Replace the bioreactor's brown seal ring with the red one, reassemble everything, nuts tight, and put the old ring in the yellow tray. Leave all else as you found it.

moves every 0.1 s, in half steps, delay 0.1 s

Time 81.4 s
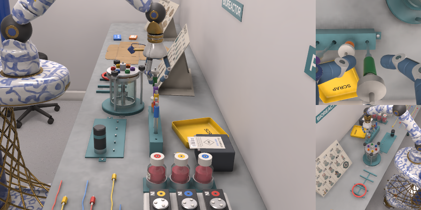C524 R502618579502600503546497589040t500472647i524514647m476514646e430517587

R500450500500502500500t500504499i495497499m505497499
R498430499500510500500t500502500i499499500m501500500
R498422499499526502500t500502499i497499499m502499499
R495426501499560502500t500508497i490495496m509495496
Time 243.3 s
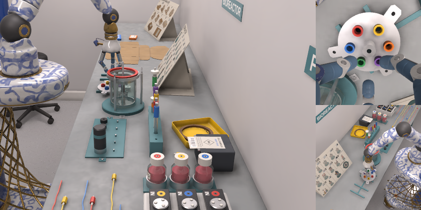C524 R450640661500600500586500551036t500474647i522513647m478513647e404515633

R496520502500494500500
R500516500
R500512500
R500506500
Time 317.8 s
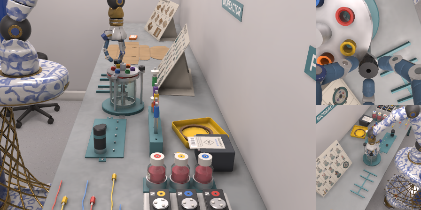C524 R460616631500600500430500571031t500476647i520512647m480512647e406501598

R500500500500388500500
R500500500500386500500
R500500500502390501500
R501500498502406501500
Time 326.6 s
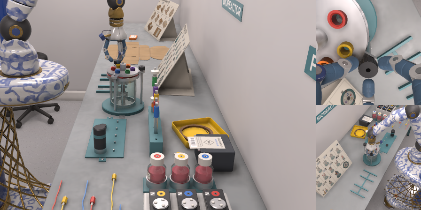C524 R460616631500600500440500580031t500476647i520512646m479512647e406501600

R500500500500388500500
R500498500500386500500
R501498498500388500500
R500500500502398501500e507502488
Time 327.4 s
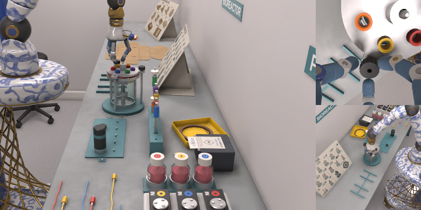C524 R460616631500600500406500466031t500476647i520512646m479512647e409502594

hold
R500500500500500500500
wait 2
R500502500t500505500i497498500m504497500
R500504500
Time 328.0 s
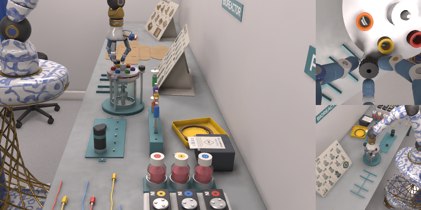C524 R460616631500600500406500465030t500477647i520511646m480512647e409502594

R500506500t500505500i497498501m504497500
R500506500t500505500i496498500m504498500
Rt500502499i497499499m503498499
R500502500500504500500t500507496i491495495m509495495
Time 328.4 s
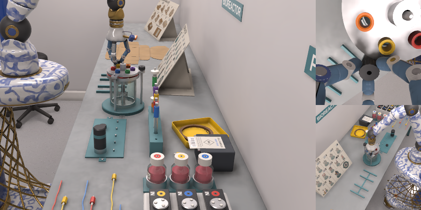C524 R460617631500600501406500465023t500482647i518510647m483510647e409502594

R500502500500528500500t500511494i485492492m515491492
R500502500500556500500t500513494i484491491m516491491
R498500499500588500500t500512495
R498500499500610500500
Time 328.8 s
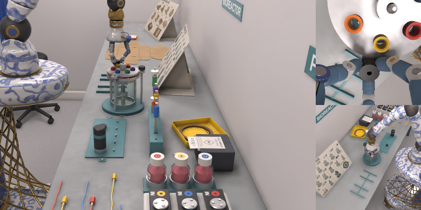C524 R460618631500600501400500503021t500482646i517509646m485509646e408502596

R500500500498618499500
R500500500498622499500m514491492
R500500500500622500500
R500500500500622500500
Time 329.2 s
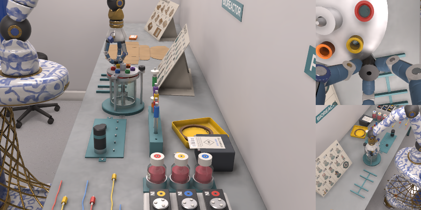C524 R460618631501600500439500579021t500482646i517509646m485509646e406502600

R499500502500622500500
R499500502498620499500
R499500502498620499500
R499500502500622500500e489500526
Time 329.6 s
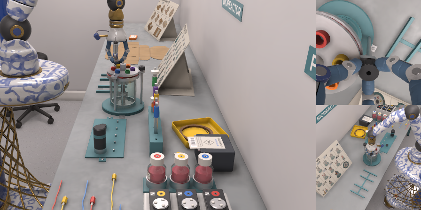C524 R460618631500600499523501597021t500482646i517509646m484509646e404502604

R499500502501622498500
R499500502500620500500
R501500503500620500500
R501500503498622499500
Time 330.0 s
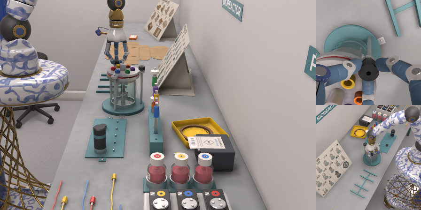C524 R460618631499600500590501543021t500482646i517509646m484508646e402502609

R501500503498622499500i485493493
R502500501499622497500
R502500501499620497500
R502500501501620498500e488506528
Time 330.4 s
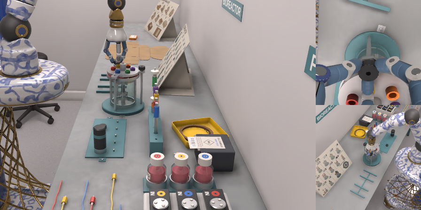C524 R459618631500600499590500457021t500482646i516509646m484508646e400503614

R502500501501622498500
R502500501498622499500
R502500501498622499500
R502500501498620499500
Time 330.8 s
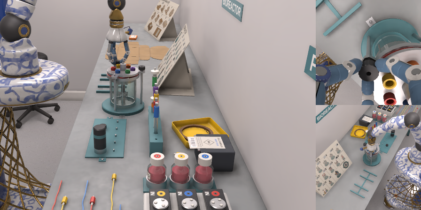C524 R460618631499600500523500403021t500483646i516510646m483509646e398504620

R500500500499620497500t500512494i487491492m516492491
R500500500499622497500
R501500498500622500500
R501500498500618500500e487518541
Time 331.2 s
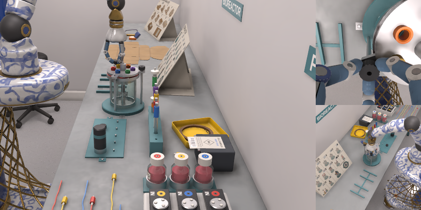C524 R460618631500600501438500421021t500483646i517509646m484510646e395506626

R501500498498600499500
R500500500498574499500
R500500500500542500500
Ri484492492m514490492
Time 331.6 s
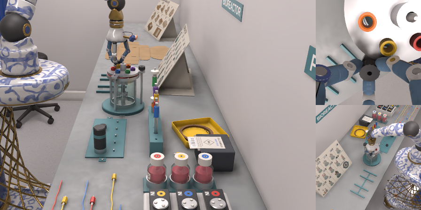C524 R460618631500600501406501466021t500483646i517509646m485510646e393509632

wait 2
Rt500507497i490495496m509494496
Rt500501499i498499499m502499499
Rt500499500i501500500m500501500
Rt500499500i501501500m499501500
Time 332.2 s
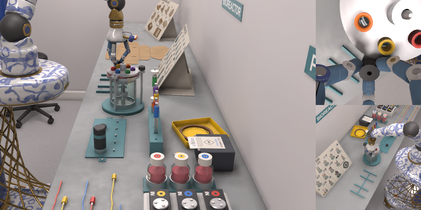C524 R460618631500600501406500467025t500481646i519511646m483511646e393509632

Rt500498500i502501500m499501500
Rt500498500m498501500
Ri502501500
Rt500498500i501500500
Rt500498500m499500500
Rt500498500m498500500
Rt500498500i500501500
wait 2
R499478495500492500500t500499500i501501500m499501500
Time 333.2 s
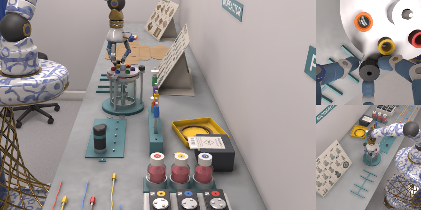C524 R460618631500600501406500467031t500476646i521512646m480511646e393509632

R495460485500482500500
R487460460500464500500
R478472431500448500500t500499500
R476488408499436502500
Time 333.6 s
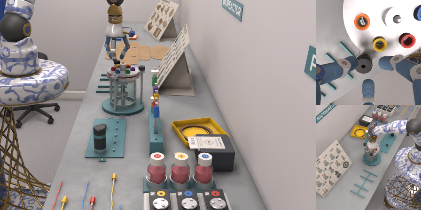C524 R458611625500600501414501449033t500475646i521513646m479512646e390502622

R476502399499432502500
R482512398499430502500
R485520397500430500500
R486528398500430500500
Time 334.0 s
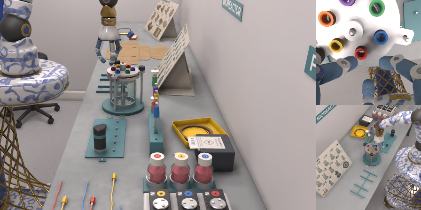C524 R454612604500600501449501414034t500475646i521513646m479512646e392498608

R490536401499430502500
R495542404499430502500
R496548406500430500500
R496554409500428500500
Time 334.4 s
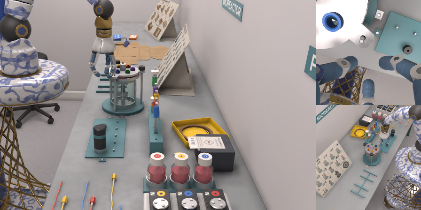C524 R452620583499600501497501400034t500475646i521513646m479512646e402499601

R500560414500428500500
R503568420500430500500
R503574425500430500500
R504580435501432498500
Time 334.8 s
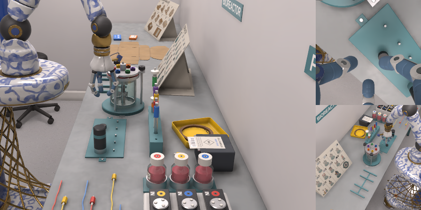C524 R453634565499600500548501412034t500475646i521513646m479512646e417506590

R506580448501436498500
R505568468501450498500
R502550485499466497500
R500526496498484499500
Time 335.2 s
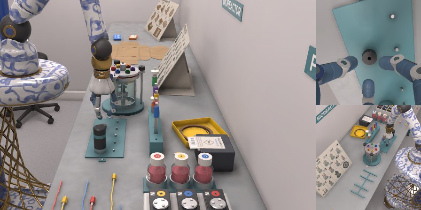C524 R454650555499600500579501439034t500475646i521513646m479512646e427515577

hold
R500498500500500500500
hold
R498502499
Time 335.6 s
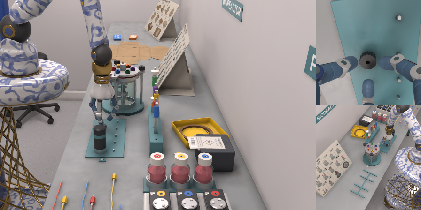C524 R454652555499600500582500442034t500475646i521513646m479512646e428516577

R498516499
R498528499
R499532497
R500530500
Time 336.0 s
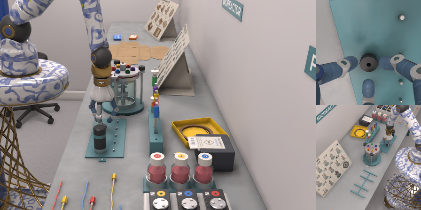C524 R454656555499600500582501442034t500475646i521513646m479512646e431519574

R500518500
R500506500
hold
hold
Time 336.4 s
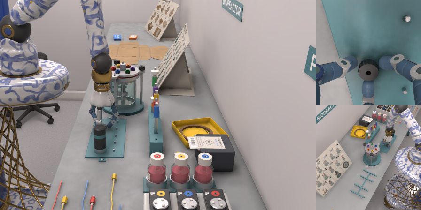C524 R454660555499600500581501442034t500475646i521513646m479512646e432521573

Rt500504500i496498500m504498500
hold
Rt500504500i496498500m504498500
Rt500504500i496497500m504498500
Rt500504500i496497500m504498500
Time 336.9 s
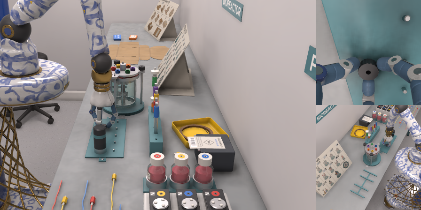C524 R454660555499600500581500442026t500479646i518511646m483510646e432521573

Rt500499500i501500500m504497500
Rt500503499i496497498m504497498
Rt500508496i489494494m509494494
Rt500510496i487493494m510494494
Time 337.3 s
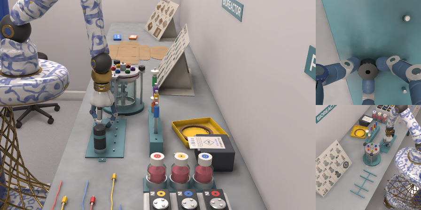C524 R454660555499600500581500442022t500480647i517509646m485509646e432521573

hold
Ri489494495
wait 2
R501476503500472500500
R501452505500442500500
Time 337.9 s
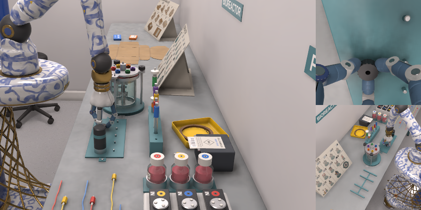C524 R454659555499600500583501444021t500480646i516510646m485509646e431519573

R501436510500416500500t500509496i489493494m510494495
R501430514502398501500t500511495i487492493m512494494e446452512
R500428519502390501500t500512495i486491492m514493493e443452510
R503430523502390501500t500513494i485491491m514492492
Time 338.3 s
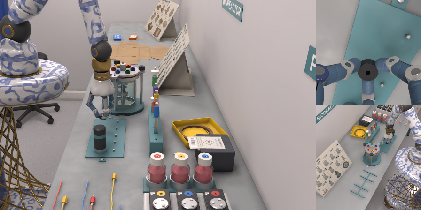C524 R454645557500600500600500506021t500481646i516509646m485509646e419509575

R504430524500392500500
R504432528500390500500i485491492
R505432531502390501500
R505434534501392503500
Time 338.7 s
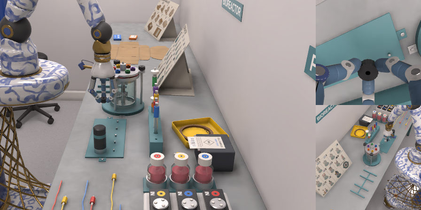C524 R455630563501600499564500577021t500481646i516509646m485509646e407501576

R506436536502390501500
R506440541502390501500
R507442544500390500500
R509444547500390500500
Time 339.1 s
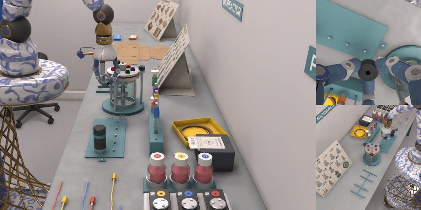C524 R456617571500600499489501599021t500481646i516509646m485509646e397497578

R509450552502390501500
R508456556502390501500
R509466563502390501500
R511480567502390501500
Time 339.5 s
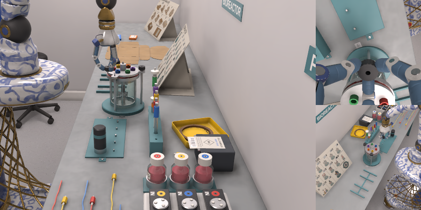C524 R457606583501600500420501560021t500481646i516509646m485509646e392495580

R510508562502392501500
R508532549502400501500
R504538528502424501500e537516462
R502532513500450500500e531518444
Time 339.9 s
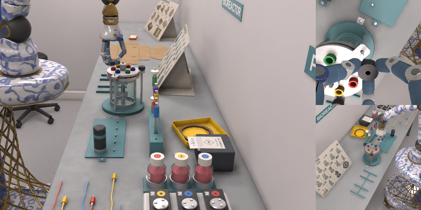C524 R459609595500600500401500489021t500481646i516509646m485509646e398497578

R502518501501474498500e516512458
hold
hold
hold
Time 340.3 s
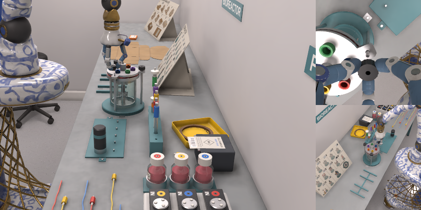C524 R459612596500600500404500472021t500481646i516509646m485509646e400499572

hold
R502502497500502500500
R506504494500504500500
R509504493e510508483
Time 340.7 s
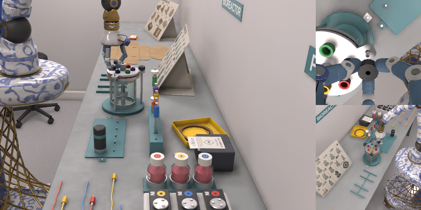C524 R459613595500600500404500473021t500481646i516509646m485509646e400499572

R509504493500504500500e511508478
R506506494e510508483
R504510498500502500500e510508487
R503510499500504500500e509508489
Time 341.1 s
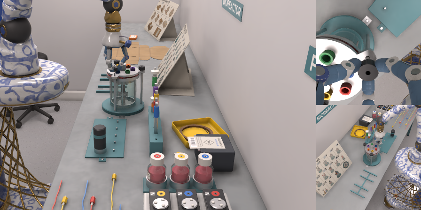C524 R461614594500600500403500475021t500481646i516509646m485509646e403501568

R501510498e509506489
R500510500
R500510500
R500506500500502500500
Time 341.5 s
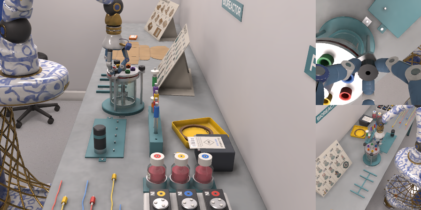C524 R461616594500600500403500477021t500481646i516509646m485509646e405502567

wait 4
R499500502
hold
hold
R499500502500528500500
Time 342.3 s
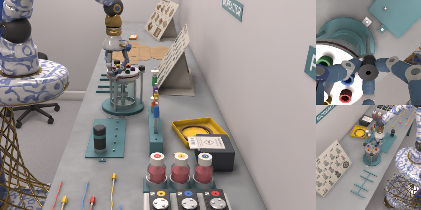C524 R461617594500600500403500478021t500481646i516509646m485509646e405502567

R499502502500558500500
R499502502500588500500
R497500501500610500500
R497500501500620500500
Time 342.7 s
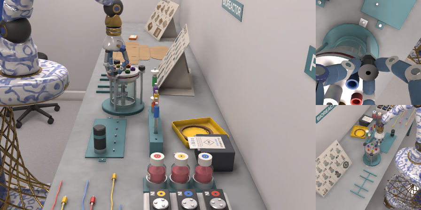C524 R461617594500600500403500526021t500481646i517509646m486509645e404500571

R497502501500622500500
R497502501500622500500
R497500501499622502500
R497500501499622502500
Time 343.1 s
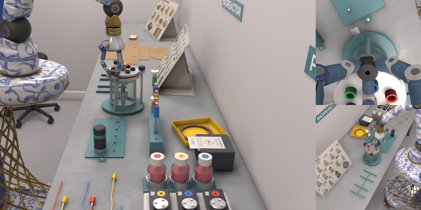C524 R461617594501600500459500591021t500481646i516509646m485509645e403499577

R497502501498622499500
R496502500498622499500
R496500500500622500500
R497500501500622500500
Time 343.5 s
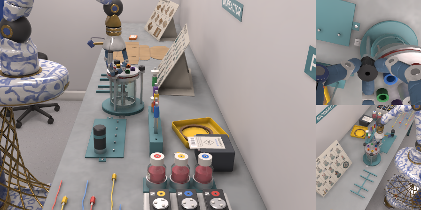C524 R461617594501600499545500589021t500481646i515509646m484509646e403499582

R497502501500622500500
R496502502500622500500
R496500502500622500500
R497500501500622500500i487489493
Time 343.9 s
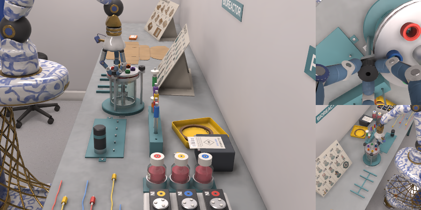C524 R461617594500600500598500521021t500482646i515510646m484509646e403498586

R497502501500622500500
R497502501500622500500
R496502502500622500500
R496502502500622500500t500511495i485489491m514490492
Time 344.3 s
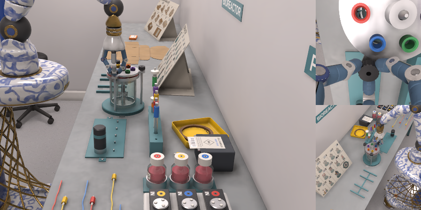C524 R461617594500600500577500437021t500482645i516510646m485510646e402498589

R497502501499622502500
R497502501499622502500
R497502501498622499500
R497502501498622499500
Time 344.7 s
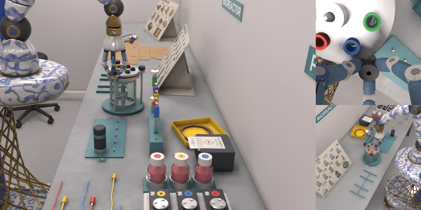C524 R461617594500600500499500400021t500482646i517509646m485510645e402499593

R497502501500622500500i484491491m513490493
R499502502500622500500
R499502502500618500500
R497502501499600502500
